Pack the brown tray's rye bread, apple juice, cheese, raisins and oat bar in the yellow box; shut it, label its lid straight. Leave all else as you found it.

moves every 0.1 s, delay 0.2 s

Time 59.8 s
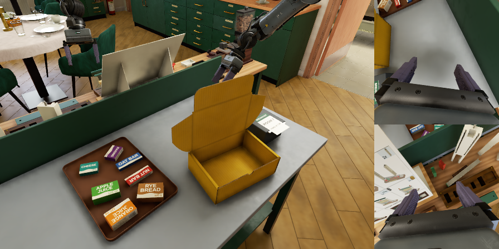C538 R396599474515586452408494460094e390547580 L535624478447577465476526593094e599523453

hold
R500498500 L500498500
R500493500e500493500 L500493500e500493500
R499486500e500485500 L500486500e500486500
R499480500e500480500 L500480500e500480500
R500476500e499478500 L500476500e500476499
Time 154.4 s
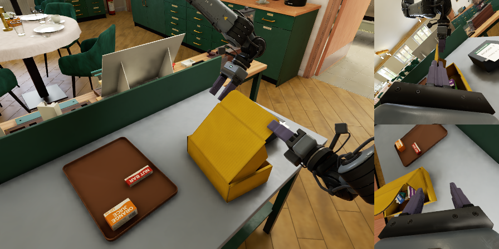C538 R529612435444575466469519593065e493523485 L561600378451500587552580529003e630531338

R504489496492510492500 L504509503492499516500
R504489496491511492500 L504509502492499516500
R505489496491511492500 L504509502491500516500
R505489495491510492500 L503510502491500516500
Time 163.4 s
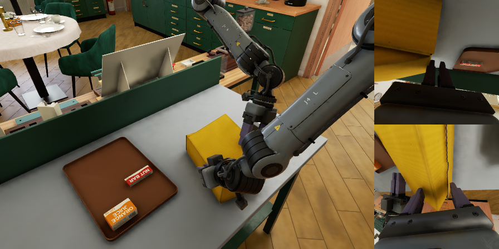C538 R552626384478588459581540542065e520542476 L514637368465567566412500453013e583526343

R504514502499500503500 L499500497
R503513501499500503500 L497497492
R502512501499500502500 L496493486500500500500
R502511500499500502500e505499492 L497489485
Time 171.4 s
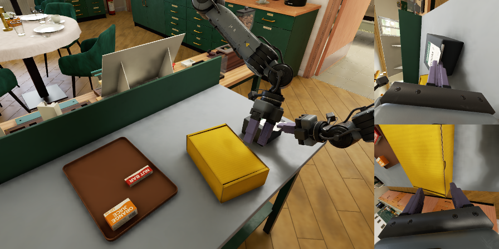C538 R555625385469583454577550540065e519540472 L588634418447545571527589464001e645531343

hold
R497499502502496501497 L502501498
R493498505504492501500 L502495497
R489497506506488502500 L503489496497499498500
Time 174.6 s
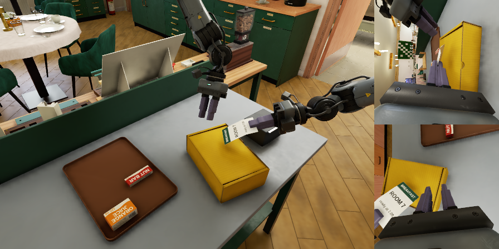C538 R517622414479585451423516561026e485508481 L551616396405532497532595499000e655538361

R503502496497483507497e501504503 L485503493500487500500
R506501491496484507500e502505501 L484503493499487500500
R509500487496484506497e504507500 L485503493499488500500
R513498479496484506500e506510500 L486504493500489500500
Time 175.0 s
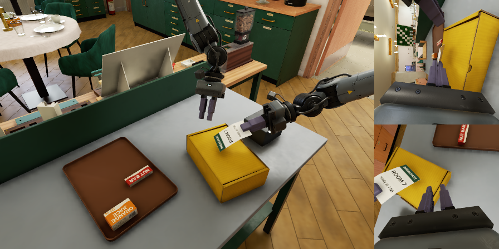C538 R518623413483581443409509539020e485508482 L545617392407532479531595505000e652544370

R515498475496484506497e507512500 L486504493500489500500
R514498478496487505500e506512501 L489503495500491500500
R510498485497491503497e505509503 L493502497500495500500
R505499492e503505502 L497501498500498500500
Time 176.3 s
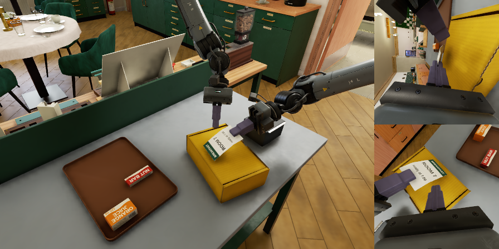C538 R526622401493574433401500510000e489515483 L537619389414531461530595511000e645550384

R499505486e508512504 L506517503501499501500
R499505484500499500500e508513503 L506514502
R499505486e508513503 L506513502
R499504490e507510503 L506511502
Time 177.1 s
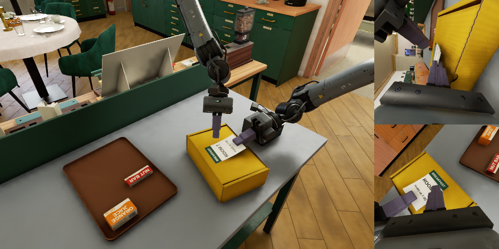C538 R525626391494574433400500509000e494524485 L542631390414531460528595513000e641553392

hold
hold
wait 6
R499504492
R498507483
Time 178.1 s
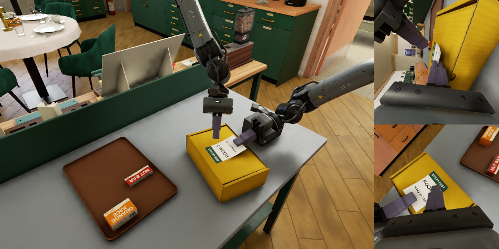C538 R525626391495574433400500508000e494524485 L542632390414531460528595513000e641553392

R498508477
R498509477
R498510483
R499510492
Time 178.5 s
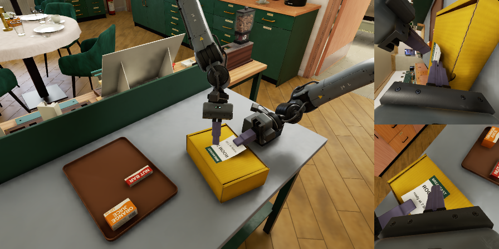C538 R525628385495574433400500508000e497525480 L542632391414531460528595513000e641553392

R499509498
R500507499
hold
hold
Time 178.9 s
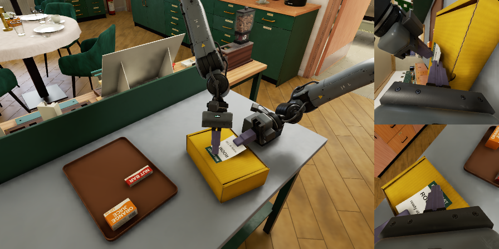C538 R524632380495574433400500508000e502528476 L542631390414531460528595513000e641553392

L500500501500500500513
hold
hold
hold
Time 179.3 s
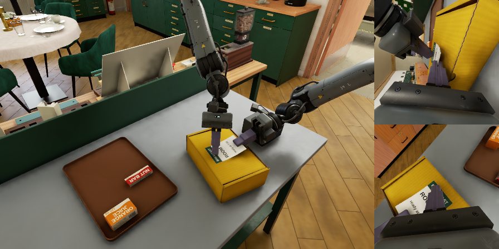C538 R524632380495574433400500508000e502528476 L542632390414531460528595513000e641553392

hold
hold
L502500500
L507500502
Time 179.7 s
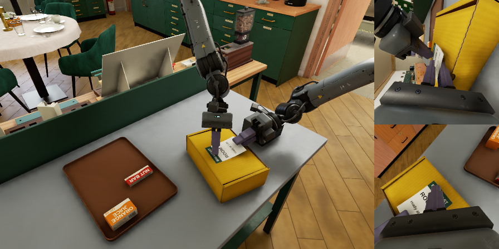C538 R524632380495574433400500508000e502528476 L542632391414531460528595513014e641553392

L514500505
L520499508
L524496511
L532487515
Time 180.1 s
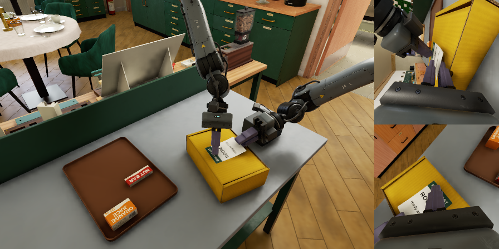C538 R524632380495574433400500508000e502528476 L545632392414531460528595513014e643552393

L537478517e529488495
L534479514e524488494
L524485510
L512492505
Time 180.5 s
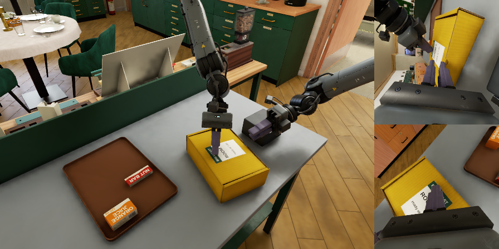C538 R524632380495574433400500508000e502528476 L558626398414531460528595513014e653549393

hold
L500500500
hold
R502504501 L500500500500500500540
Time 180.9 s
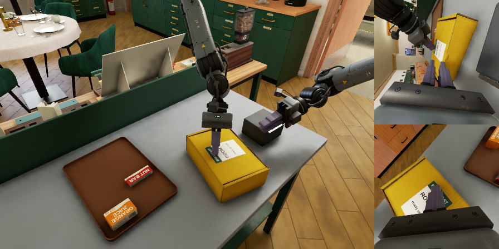C538 R524632380495574433400500508000e502528476 L564622401414531460528595513014e658546392

R508501504 L500500499500500500540
R515498507 L501500499500500500540
R520498509 L501500501500500499540
R520501509 L500500501500500500540
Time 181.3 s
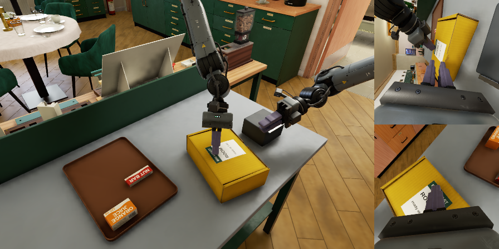C538 R525632380494574433400500508000e502528476 L564622401414531460528595513014e658546392

R514505506 L500500500500500500540
R505506502 L500500500500500500540
R500505500 L499500499500500500533
R501504501
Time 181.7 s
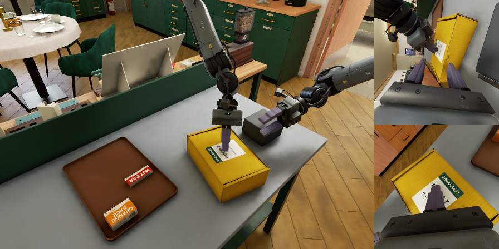C538 R533633384494574433400500508000e503530478 L565622401414531460528595513061e658546392

R506500503
R513497507
R520497509500500499500 L501500501
R521501509e506508507
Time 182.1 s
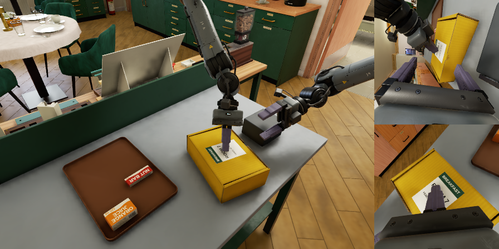C538 R534633384494574433400500508000e503530478 L564622401414531460528595513094e658546392

R514505506e509511507
R505507502e508509505
R499505500
R499506500
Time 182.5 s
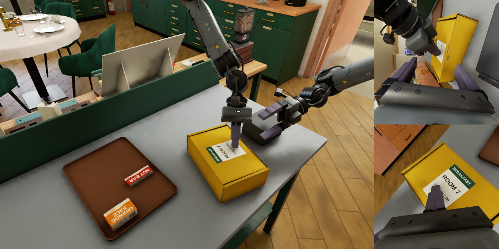C538 R542633388495574433400501508000e505533480 L565622401414531460528595513094e658546392

hold
hold
hold
R499494502501500501540
R498482505501500501540
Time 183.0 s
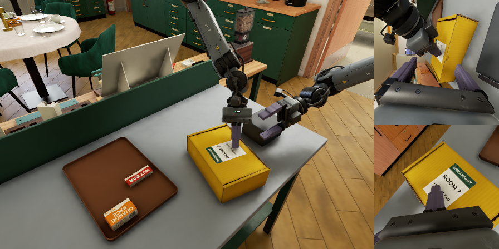C538 R542633388495574433400501508000e506534481 L564622401414531460528595513094e658546392

R495468512500501500540
R492461520500500500540
R492459525500500500540
R492461524500500500540
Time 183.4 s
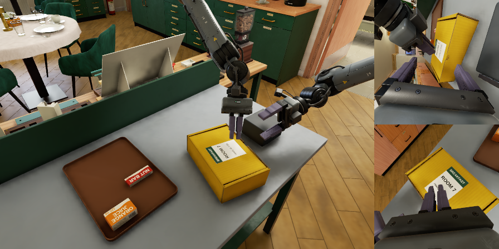C538 R540623392494574433400500509018e500530485 L565622401414531460528595513094e658546392

R494469520500500500540
R496478514500500500540
R498489507
hold
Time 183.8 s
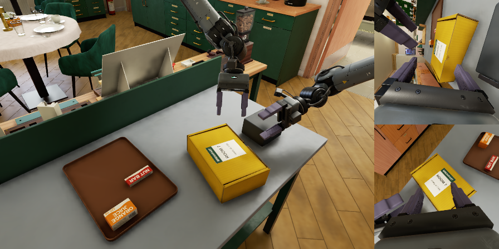C538 R537608401494574434400500509076e490521495 L564622401414531460528595513094e658546392

hold
hold
hold
hold
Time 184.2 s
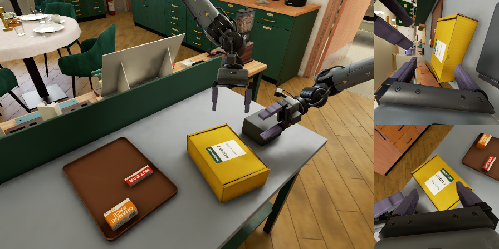C538 R537606402494574433400500509094e488519497 L565622401414531460528595513094e658546392

hold
hold
hold
hold
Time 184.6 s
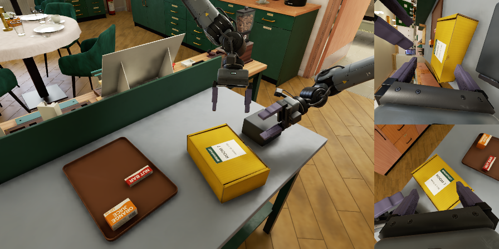C538 R537606402494574433400500509094e488519497 L565622401414531460528595513094e658546392

hold
hold
hold
hold
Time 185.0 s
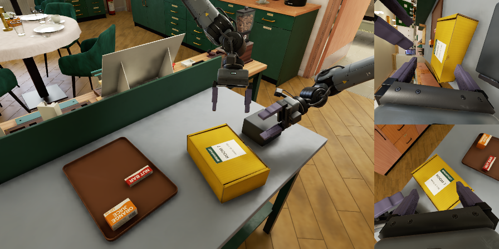C538 R537606402494574433400500509094e488519497 L565622401414531460528595513094e658546392

done
